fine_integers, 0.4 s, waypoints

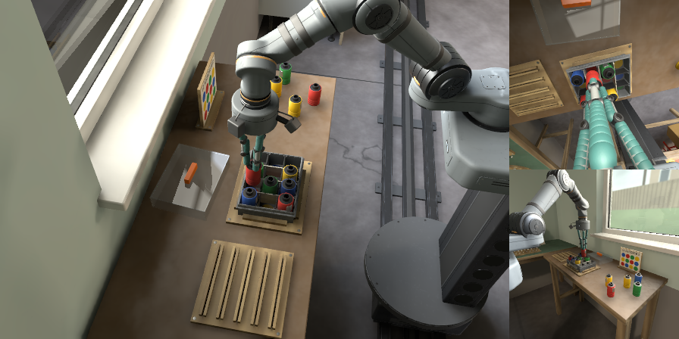R 603 198 145, 1 0 -100, 50 -87 0, 18. Base. Camera 473 953 1046, 11 -63 -77, -98 -18 1
60343,19784,14478,-30330,-8096,-98,1752,0,0,0

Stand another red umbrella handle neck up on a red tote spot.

60320,19738,12947,-30338,-8099,-99,998,1,19,1
